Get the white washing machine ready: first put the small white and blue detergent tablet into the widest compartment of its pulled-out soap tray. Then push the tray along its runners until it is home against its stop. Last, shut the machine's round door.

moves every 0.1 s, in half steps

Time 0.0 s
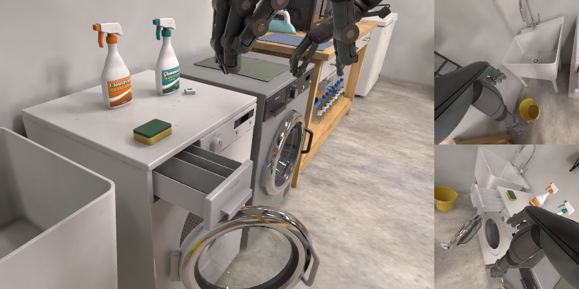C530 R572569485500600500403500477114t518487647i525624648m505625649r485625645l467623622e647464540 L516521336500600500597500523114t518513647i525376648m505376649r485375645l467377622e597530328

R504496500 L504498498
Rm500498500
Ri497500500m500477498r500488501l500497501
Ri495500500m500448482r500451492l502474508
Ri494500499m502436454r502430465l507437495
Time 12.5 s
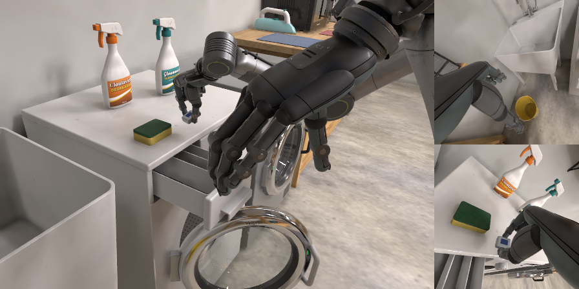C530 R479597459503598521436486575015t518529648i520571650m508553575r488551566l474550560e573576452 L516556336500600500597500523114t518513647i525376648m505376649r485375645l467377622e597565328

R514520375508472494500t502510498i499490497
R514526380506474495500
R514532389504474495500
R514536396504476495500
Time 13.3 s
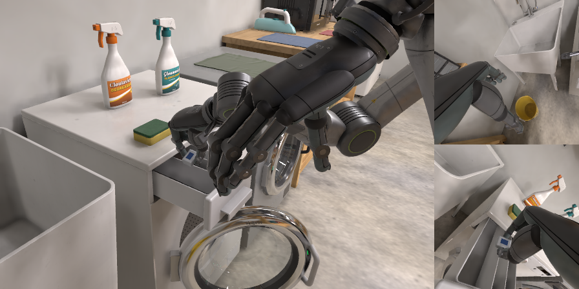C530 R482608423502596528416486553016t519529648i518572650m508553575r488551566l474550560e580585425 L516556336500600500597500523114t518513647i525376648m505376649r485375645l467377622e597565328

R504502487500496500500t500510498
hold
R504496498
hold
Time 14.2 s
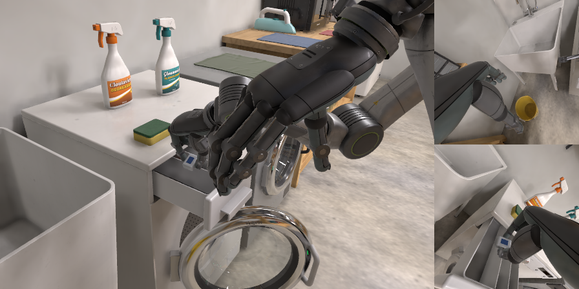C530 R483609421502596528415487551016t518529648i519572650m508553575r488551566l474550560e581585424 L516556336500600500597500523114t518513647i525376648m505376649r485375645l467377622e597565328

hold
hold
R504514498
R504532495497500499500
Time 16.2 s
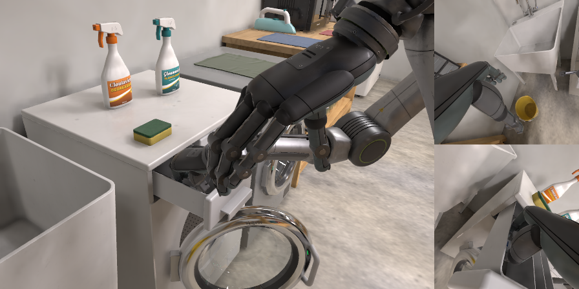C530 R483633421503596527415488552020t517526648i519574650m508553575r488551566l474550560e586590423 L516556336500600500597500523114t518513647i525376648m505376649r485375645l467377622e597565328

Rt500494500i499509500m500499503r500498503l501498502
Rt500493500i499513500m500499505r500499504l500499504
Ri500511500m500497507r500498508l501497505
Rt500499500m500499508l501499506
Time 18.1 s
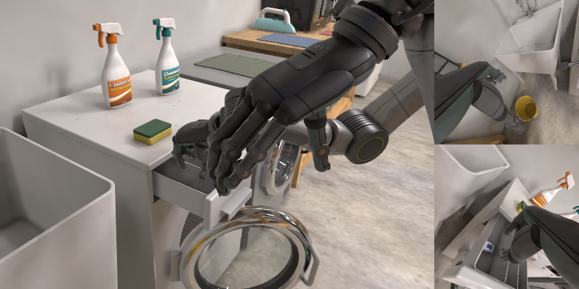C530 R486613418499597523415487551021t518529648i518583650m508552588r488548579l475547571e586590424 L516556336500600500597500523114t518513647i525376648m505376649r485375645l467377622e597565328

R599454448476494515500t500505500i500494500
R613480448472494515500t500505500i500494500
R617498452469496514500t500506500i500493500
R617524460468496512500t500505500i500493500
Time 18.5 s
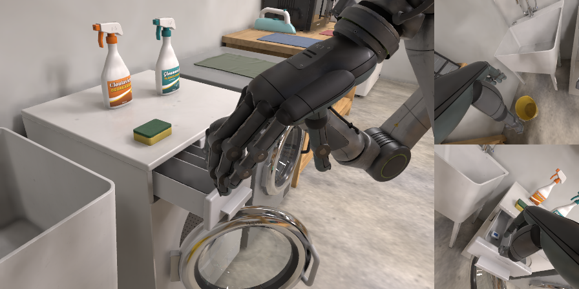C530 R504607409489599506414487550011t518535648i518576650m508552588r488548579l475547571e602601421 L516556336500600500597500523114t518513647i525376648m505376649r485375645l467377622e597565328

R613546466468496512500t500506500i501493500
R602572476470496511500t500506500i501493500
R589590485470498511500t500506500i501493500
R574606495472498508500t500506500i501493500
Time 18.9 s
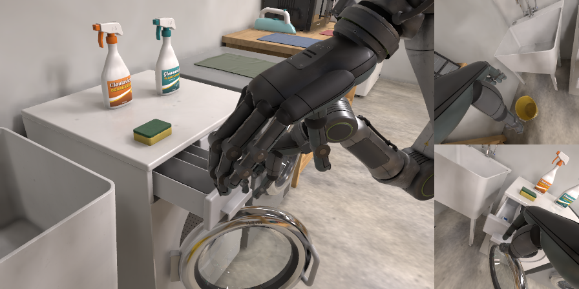C530 R522619403481597487414489550000t518542649i519567650m508552588r488548579l475547571e628611419 L516556336500600500597500523114t518513647i525376648m505376649r485375645l467377622e597565328

R561612504477498508500t500506499i501494499
R545612513480500506500t500506499i500496499
R530606518485500506500t500502499i500496499
R501584524488500504500t500507497i501491497m500500498r500500498l500500498
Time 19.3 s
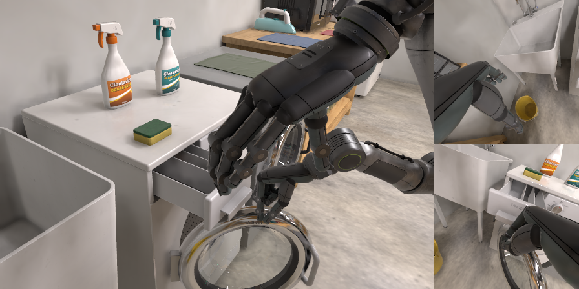C530 R531639404477594475414493551000t518547648i520562650m508552588r488548579l475547571e647615424 L516556336500600500597500523114t518513647i525376648m505376649r485375645l467377622e597565328

R475560526t500503499i501494499m500500496r500500496l500500497
R456530532
R443512534m500500496r500500497l501500497
R434500541t501506499m500500497r500501497l501501497
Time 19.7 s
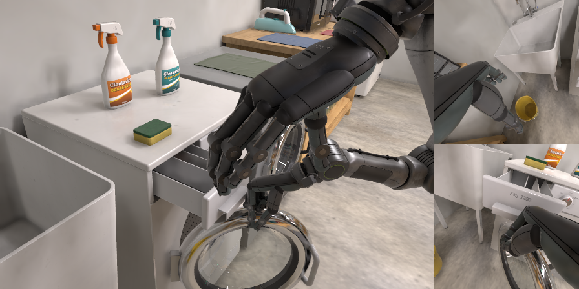C530 R524647409476593472414493551000t518546648i520560649m508551584r488548575l475547568e642615434 L516556336500600500597500523114t518513647i525376648m505376649r485375645l467377622e597565328

R423496547m500501498l500501498
R417496552t500505498i500498499
R415496553t500504499i500499500m500500501r500500501l500500501
R417496552i501500500m500500502r500500502
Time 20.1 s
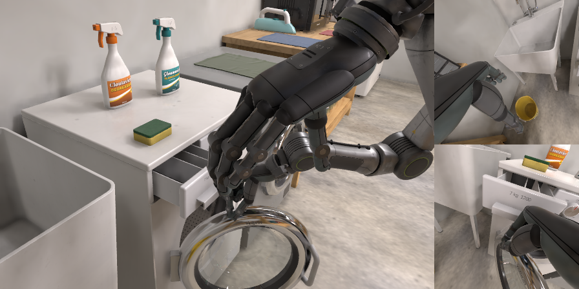C530 R509647419476593472414493551000t518546648i520559649m508552582r488549573l474548566e627611445 L516556336500600500597500523114t518513647i525376648m505376649r485375645l467377622e597565328

R418496550t500504499i500501500m500500503r500500503l501499502
R425496546i500499500
R434496541i500501500m500500502l500499502
R449496531i500499500m500500502r500500501l500500501
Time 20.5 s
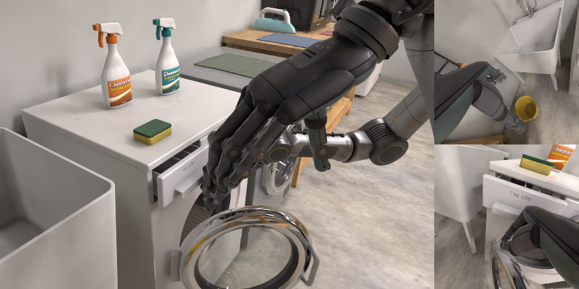C530 R495647427477593472414493551000t518547648i520561650m508551584r488548575l475547568e614606452 L516556336500600500597500523114t518513647i525376648m505376649r485375645l467377622e597565328

R463496524t501505499i501497499m500501500r500500499l500500499
R474494516t501505499m500501498r500500498l500501498
R481496512m500501497r500501497l500501498
R485496510l500501498
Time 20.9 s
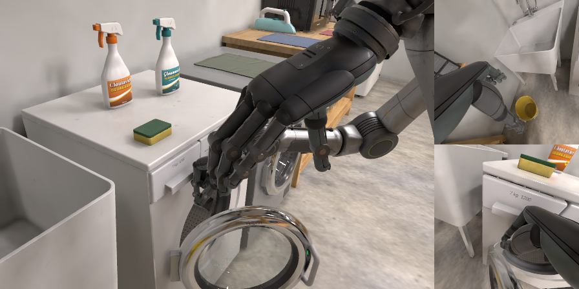C530 R489647431476593472414493551000t518548648i521562650m508552583r489549574l474548567e609603455 L516556336500600500597500523114t518513647i525376648m505376649r485375645l467377622e597565328

R489498508
R492496506l501500499
Rt500503498m500501501
Rr499500499
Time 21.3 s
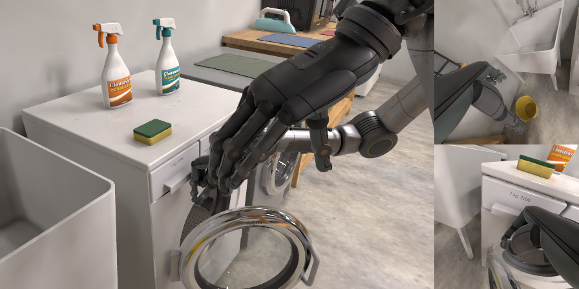C530 R488647432475593473415492552000t518548648i521562650m508551580r489549573l475548565e608602454 L516556335500600500597500523114t518513647i525376648m505376649r485375645l467377622e597565328

R496496505
hold
R499496503
R512494494
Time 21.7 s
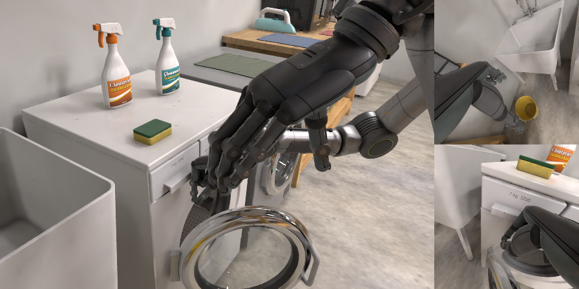C530 R488647432474593474415491552000t518548647i521562650m508551580r488549572l475548565e608602454 L516556336500600500597500523114t518513647i525376648m505376649r485375645l467377622e597565328

R531492482499498494500
R555498462503504492500
R566508450505514488500
R559518449510524484500
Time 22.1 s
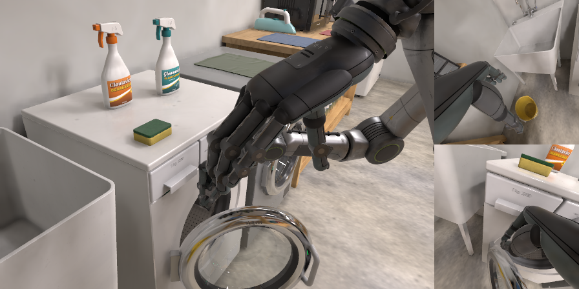C530 R495647427477594475416494554000t518548647i521562650m508552582r488549572l475548565e613606450 L516556336500600500597500523114t518513647i525376648m505376649r485375645l467377622e597565328

R545528456515530481500 L503498496
R537534463517534480500
R538534469517534480500
R539532471517536480500 L503498501
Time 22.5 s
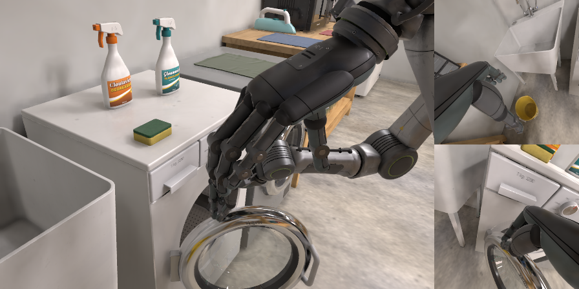C530 R503654421485598487428498570000t518548647i521562650m508552582r488549572l475548565e614607435 L516556336500600500597500523114t518513647i525376648m505376649r485375645l467377622e597565328

R543528471518536479500i500497499
R549528472519536481500
R551528473520536483500
R555528476520536483500
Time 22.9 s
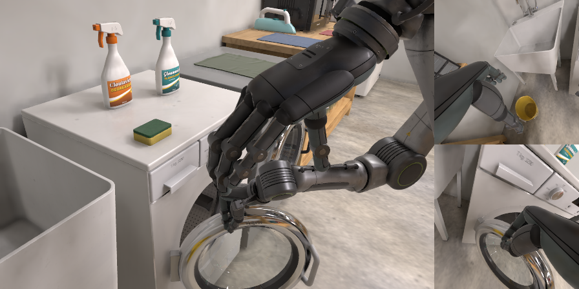C530 R511659417495600500445497584000t518548647i520562650m508552582r488549572l475548565e612606422 L516556336500600500597500523114t518513647i525376648m505376649r485375645l467377622e597565328

R557526475521536484500
R562528477523536484500
R566528479524536485500
R570528484525536487500t500503499
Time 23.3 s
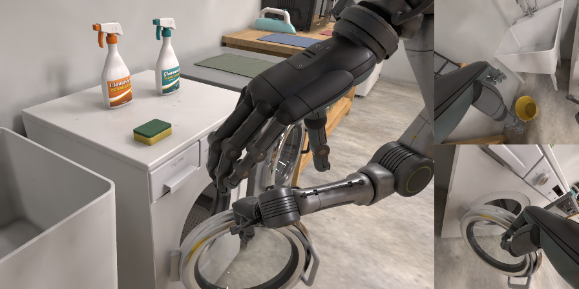C530 R522665413506599513465490593000t518548647i520562650m508552582r488549572l475548565e609603412 L516556336500600500597500523114t518513647i525376648m505376649r485375645l467377622e597565328

R575528488525534487500
R579528492528534488500
R582530498528534488500
R580534506526532489500
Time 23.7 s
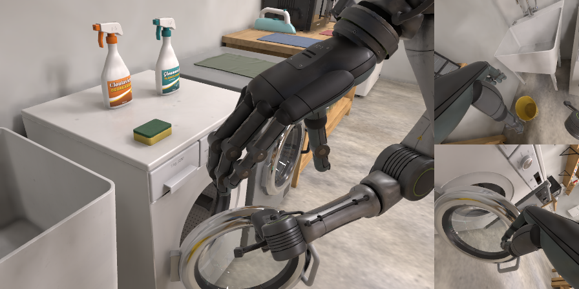C530 R537671412518595526484477596000t517547647i520562650m508552582r488549572l475548565e608600405 L516556336500600500597500523114t518513647i525376648m505376649r485375645l467377622e597565328

R571542519522528491500
R546546532515518494500
R520544546507506496500
R505530554502498499500
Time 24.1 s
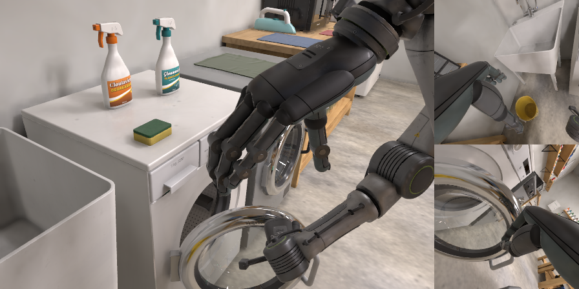C530 R546679418525591533495467594000t517547647i520562650m508552582r488549572l475548565e604598405 L516556336500600500597500523114t518513647i525376648m505376649r485375645l467377622e597565328

R500512552500492500500
R502500535
R502496517499496503500
hold
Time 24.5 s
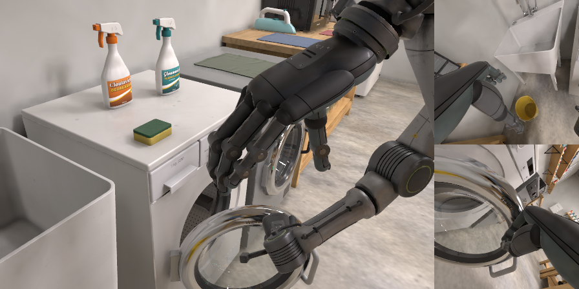C530 R546681425524591534492467594000t517547647i520562650m508552582r488549572l475548565e607601409 L516556336500600500597500523114t518513647i525376648m505376649r485375645l467377622e597565328

R503498501
hold
R502498504500498500500
R501498524499488503500
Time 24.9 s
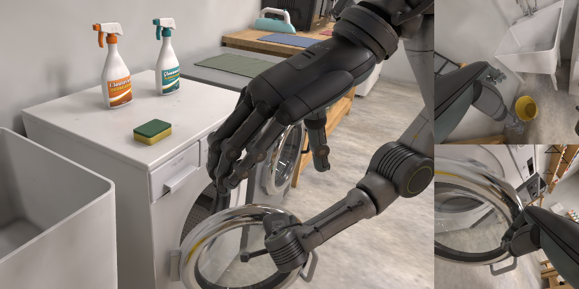C530 R546681425523591534492467594000t517547647i520562650m508552582r488549572l475548565e608601409 L516556336500600500597500523114t518513647i525376648m505376649r485375645l467377622e597565328

R501496549499476507500
R501496567498468510500
R499496575498464510500
R495496573498462510500
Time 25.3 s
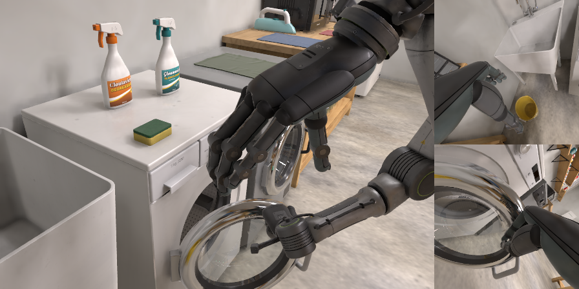C530 R545681435513592536477468592000t517547647i520562650m508552581r488549572l475548565e621609417 L516556336500600500597500523114t518513647i525376648m505376649r485375645l467377622e597565328

R494498571499462512500i501498499
R490496571499462512500
R487498570499462512500
R482496570499462512500
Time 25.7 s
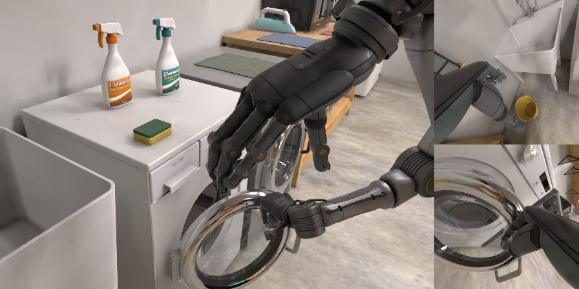C530 R542680448499593536458467584000t518548647i521562649m508552581r488549572l475548565e634613427 L516556336500600500597500523114t518513647i525376648m505376649r485375645l467377622e597565328

R480498569499462512500i500497499
R477498568498462513500
R475498565498462513500
R472496564498464513500
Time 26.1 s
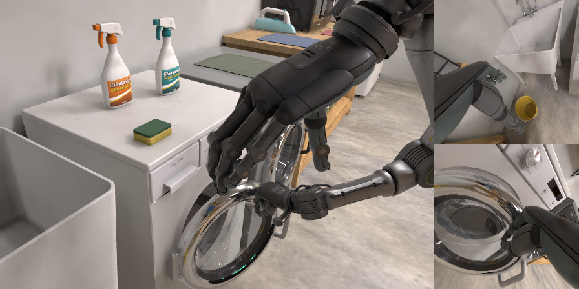C530 R537681461485593534442464573000t518548647i521562649m508552582r488549572l475548565e643615441 L516556336500600500597500523114t518513647i525376648m505376649r485375645l467377622e597565328

R471496560498464510500
R471496556498466510500
R469498552498468510500
R468498551497472508500
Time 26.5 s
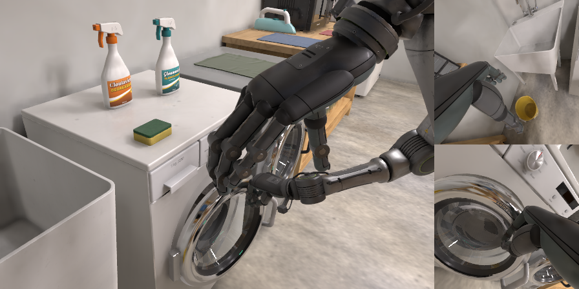C530 R531680471473592529430461559000t518548647i521562649m508552582r488549572l475548565e646613454 L516556336500600500597500523114t518513647i525376648m505376649r485375645l467377622e597565328

R464498548497476508500
R466496543498482505500
R467498535498486505500
R472496528
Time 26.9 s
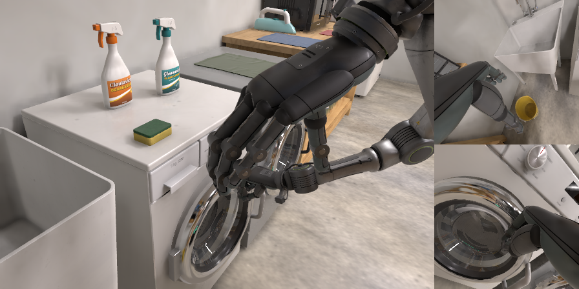C530 R524681479466591524424459550000t518548647i521562649m508552582r488549572l475548565e642611463 L516556336500600500597500523114t518513647i525376648m505376649r485375645l467377622e597565328

R476496524
R479496520
R481496515
R487496509
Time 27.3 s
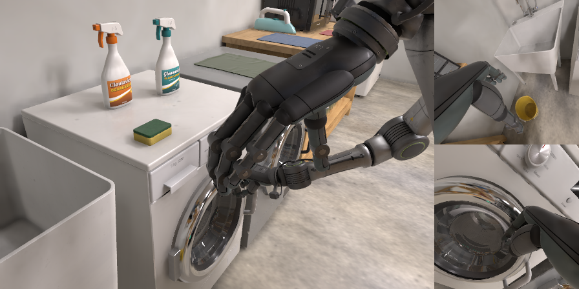C530 R520681483465591523424458550000t518548647i521562649m508552581r488549572l475548565e638609465 L516556336500600500597500523114t518513647i525376648m505376649r485375645l467377622e597565328

hold
hold
hold
Rm499501502
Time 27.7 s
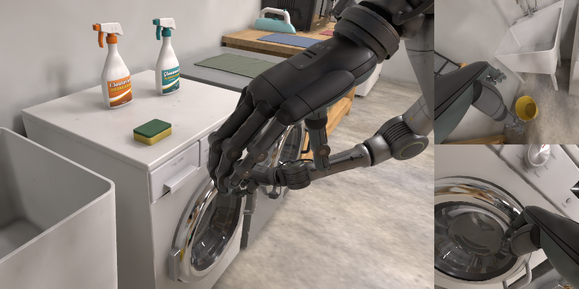C530 R519680483465591524424457550000t518548647i521562649m508551579r488549572l475548565e638609465 L516556336500600500597500523114t518513647i525376648m505376649r485375645l467377622e597565328

R498498501m499501501
R511496494t500498500i499502501m499501503r500500501l500500501
R524490485i499503500m500501505r500500502l500500502
R546480472t500492500i499509500m500499505r500500502
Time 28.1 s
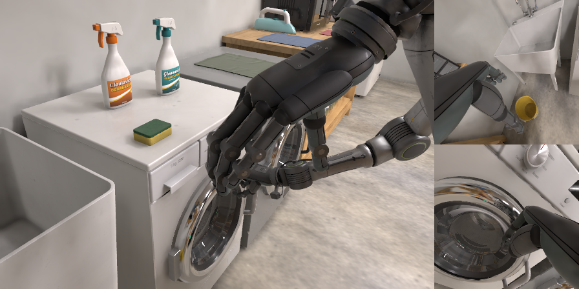C530 R522680482465591523424458550000t517546647i520564650m507551583r488549574l474548567e640610465 L516557336500600500597500523114t518513647i525376648m505376649r485375645l467377622e597565328

R564468462t500490501i498511500m500500506r500500502l500500502
R573452458t500488501i498513500m500500503r500500502l500500502
R572440456t500489501i498512500m500501502r500500502l500500502
R565436460t500489500i499512500m500501501r500500502
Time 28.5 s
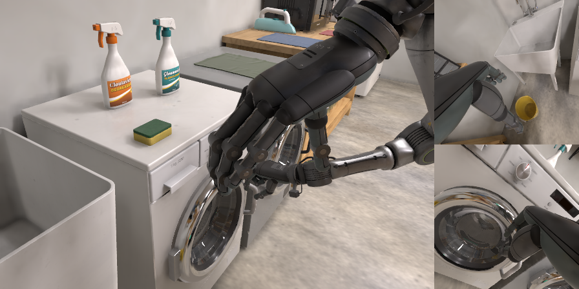C530 R534671474465591523424458550016t517532648i518579650m508551587r488549576l474548569e654612463 L516556336500600500597500523114t518513647i525376648m505376649r485375645l467377622e597565328

R560442464t501490500i500511500r500500502l501500501
R547454473t500489500i500511500r500499502l501499501
R535466480t500489500i500511500
R519480488
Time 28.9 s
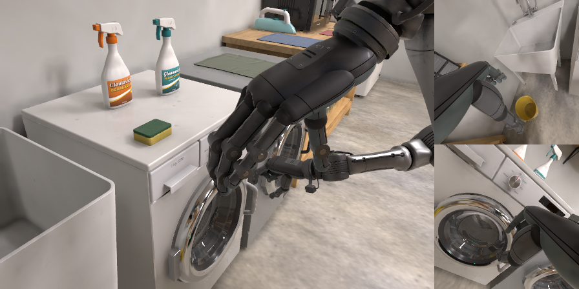C530 R542663469465591523424458550036t517519648i518594650m507552588r488548578l474547570e664612461 L516556336500600500597500523114t518513647i525376648m505376649r485375645l467377622e597565328

Rl500500501
R504496498
hold
hold
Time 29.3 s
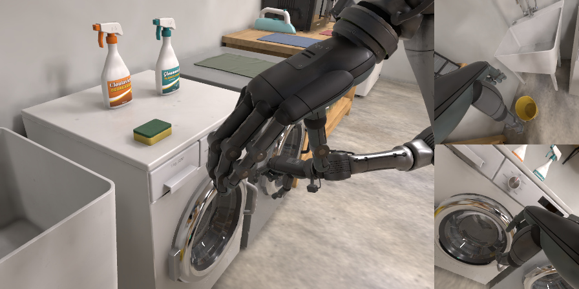C530 R542663469465591523424458550040t517517648i518596650m507552588r488548578l474547571e666612461 L516556336500600500597500523114t518513647i525376648m505376649r485375645l467377622e597565328

Ri500499500
hold
hold
hold
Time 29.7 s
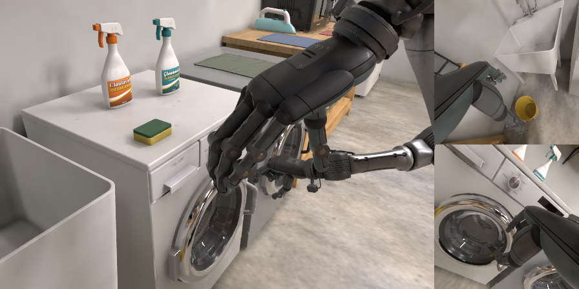C530 R542663469465591523424458550040t518516648i518595650m507552588r488548578l474547571e666612461 L516556336500600500597500523114t518513647i525376648m505376649r485375645l467377622e597565328

done
